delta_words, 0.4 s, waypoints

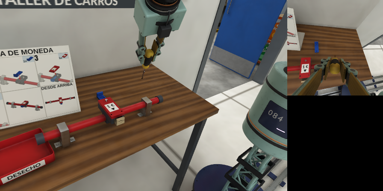R 48 279 689, -4 85 53, 91 -18 36, 32. Base. Camera 1420, 7 55 83, 99 -12 0

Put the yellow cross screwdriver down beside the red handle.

R right 109 down 106 away 4 tipaway 29 ccw 4 tipleft 4 close 32 B500500500
